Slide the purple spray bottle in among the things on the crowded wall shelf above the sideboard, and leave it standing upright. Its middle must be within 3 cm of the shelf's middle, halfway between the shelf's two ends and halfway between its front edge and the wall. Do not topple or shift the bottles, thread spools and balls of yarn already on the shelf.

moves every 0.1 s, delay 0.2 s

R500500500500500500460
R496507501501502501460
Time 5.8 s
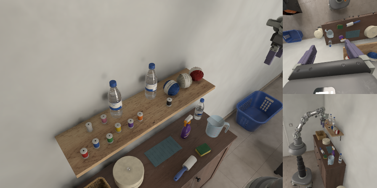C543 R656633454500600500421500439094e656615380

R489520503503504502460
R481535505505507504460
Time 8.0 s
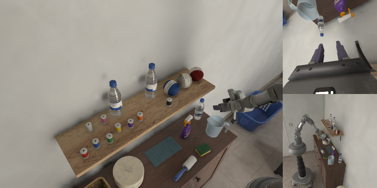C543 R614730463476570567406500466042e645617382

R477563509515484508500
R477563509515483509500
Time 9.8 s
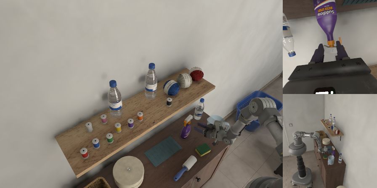C543 R595782471429529564433500426042e650682422

R477514518
R474514521
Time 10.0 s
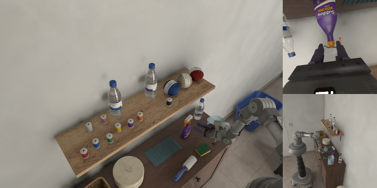C543 R593784472429529564433500426042e648684422

R474512522
R475510522
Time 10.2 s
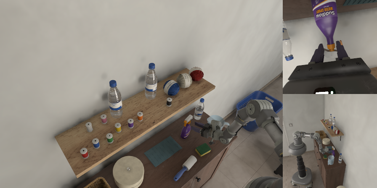C543 R588787476429529564433500426042e646688422

R477509519
R480508517
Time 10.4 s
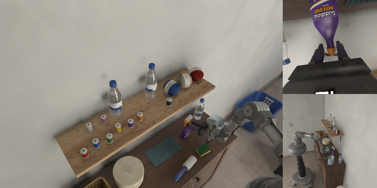C543 R584788480429529564433500426042e644691422

R485506513
R489504510
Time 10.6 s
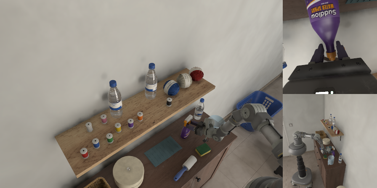C543 R581790483429529564433500426042e642694422

R494502505
hold
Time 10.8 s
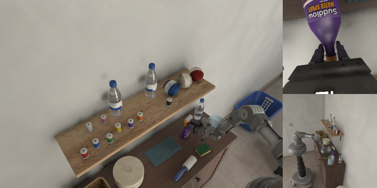C543 R579791484429529564433500426042e641695421

hold
R500499500500500500460
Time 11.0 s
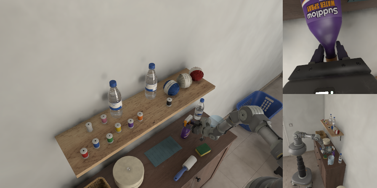C543 R578791485429529564433500426042e640696421

R500499500500500500460
R500499500500500500460
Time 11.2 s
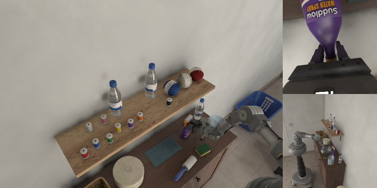C543 R578791485429529564433500426042e640696421

hold
hold
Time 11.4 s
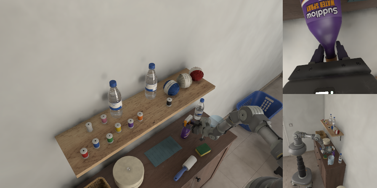C543 R578791485429529564433500426042e640696421

R500500500500500500468
R500499500
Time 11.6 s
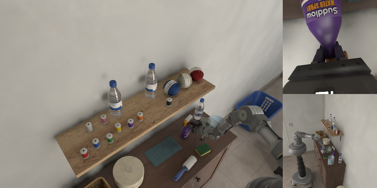C543 R578791485429529564433500426032e640696421

R500495500
R500490500
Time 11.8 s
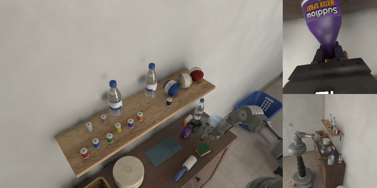C543 R578791485429529564433500426032e640696421

R501481499
R503473497
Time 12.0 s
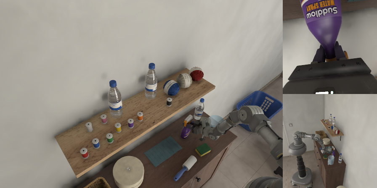C543 R578790485429530564433500426032e640695421

R505470495
R506473495
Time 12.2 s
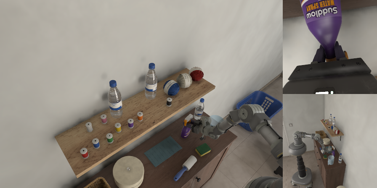C543 R578787485429530564433500426032e640691421

R505481496
hold
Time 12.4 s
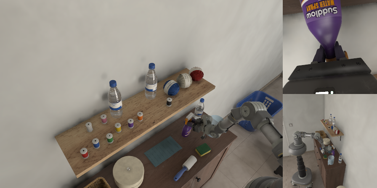C543 R579782484429530564433500426032e641686421

hold
hold
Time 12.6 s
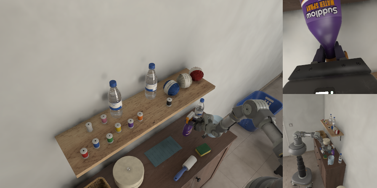C543 R580780484429530564433500426032e642684421

hold
hold
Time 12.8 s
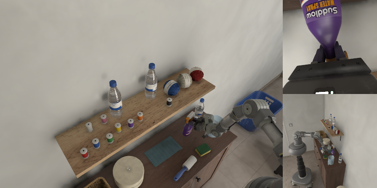C543 R580780484429530564433500426032e642684421

hold
R497487489
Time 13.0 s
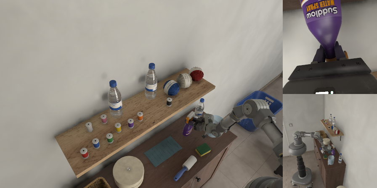C543 R580780484429530564433500426032e642684421

R493476479500501501500
R489461466
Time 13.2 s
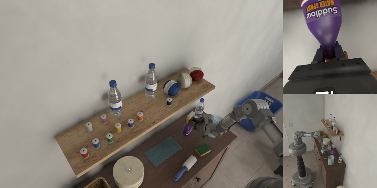C543 R579780483429530564433500426032e642684421

R487454458500502501500
R486449454
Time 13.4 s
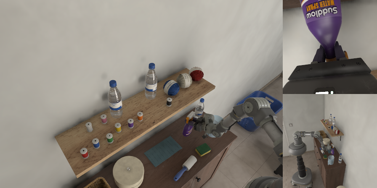C543 R578774478430529565432500427032e641678420

R485447452500501500500
R483446451500501500500
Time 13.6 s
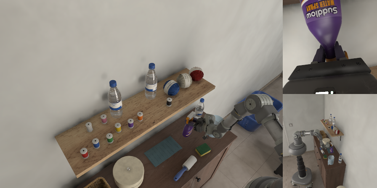C543 R576768473430529566431500427032e640673419

R484446452500502500500
R483446452
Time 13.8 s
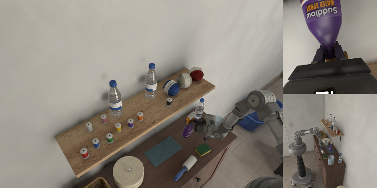C543 R573758463431530566431500428032e637659414

R483446453501502501500
R482445453
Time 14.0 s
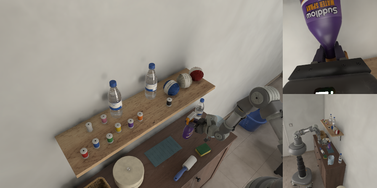C543 R571751457432530567430500429032e636655412

R481444454
R480443455500501501500
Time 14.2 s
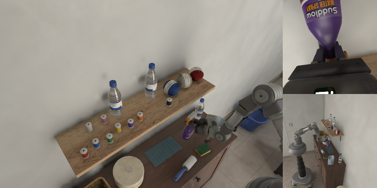C543 R568740448433530568429500430032e633642404

R480443457
R479442458
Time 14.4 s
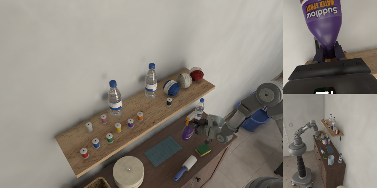C543 R565734442433530568429500430032e632638401

R477441459
R476440461
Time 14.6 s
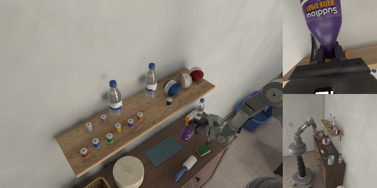C543 R561722434434530568428500430032e631626389

R475440463
R473439465
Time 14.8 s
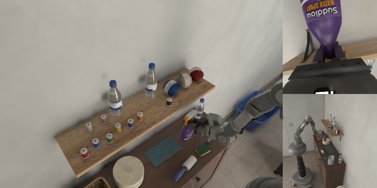C543 R557713427434530568428500430032e632619379

R472438467501499501500
R471437470501498501500
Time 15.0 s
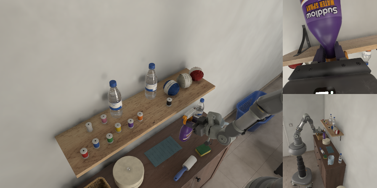C543 R553703422434530568428500430032e633612369

R470437472501497501500
R469437474500497501500
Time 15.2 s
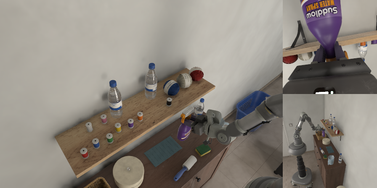C543 R549696418433530568428500430032e634610364

R467437476500496501500
R465437477501496501500
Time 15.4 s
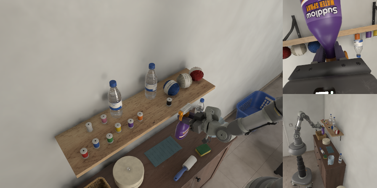C543 R544685413432530567430500429032e637606356

R464438480501495501500
R462442486501495501500
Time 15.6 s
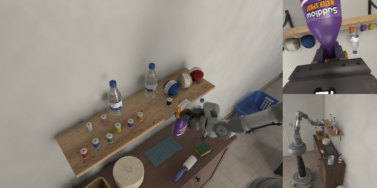C543 R537673409431530565431500427032e641603347

R461447494501495501500
R460458506501496501500
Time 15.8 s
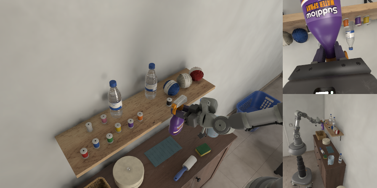C543 R531663406429530564433500425032e642603344

R460470518501497501500
R462484530e474512531
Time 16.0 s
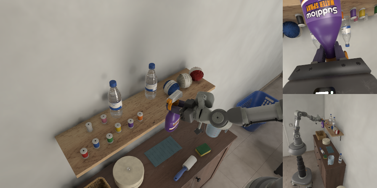C543 R524655406427530562435500424032e640603345

R465494538
R468500541500501501500
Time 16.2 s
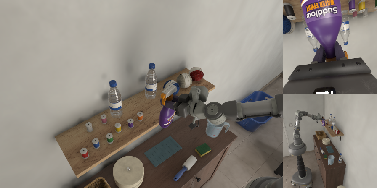C543 R519652408427529561436500423032e638604346

R471502541
R472503539500503500500
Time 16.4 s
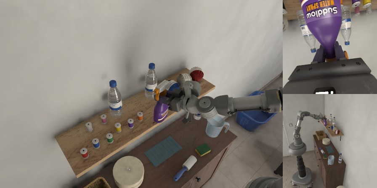C543 R513652415426529561436500423032e634606352

R474503537500503500500
R477505535500503500500
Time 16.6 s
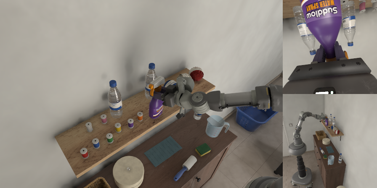C543 R507652423427529562436500424032e626611360

R480506530
R485508523501502500500
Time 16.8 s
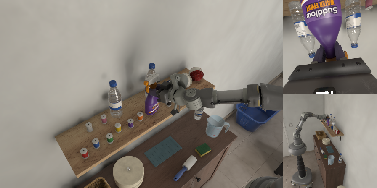C543 R503653428428529563434500424032e624613361

R489508516
R494507509
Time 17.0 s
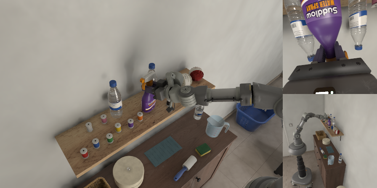C543 R499654434428529563434500425032e618617366

hold
hold
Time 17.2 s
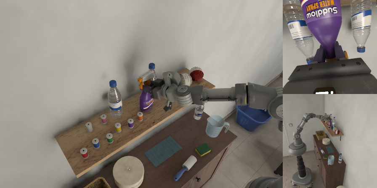C543 R497656435429529564433500426032e616619367

hold
hold
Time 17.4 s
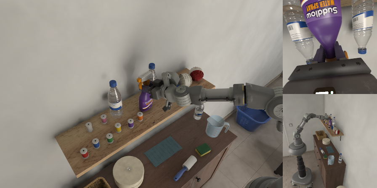C543 R497656436429529564433500426032e615619368

hold
hold
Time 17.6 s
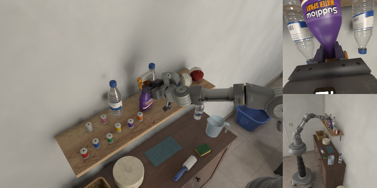C543 R497656436429529564433500426032e616619368

hold
R502497499
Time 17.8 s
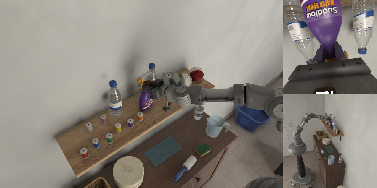C543 R497656436429529564433500426032e616619368

hold
hold
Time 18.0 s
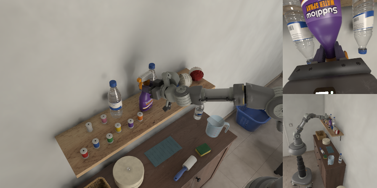C543 R497656436429529564433500426032e616619368

hold
hold
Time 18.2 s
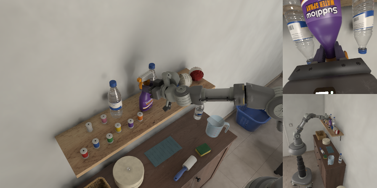C543 R498656436429529564433500426032e616619368

R501499499
R501501499
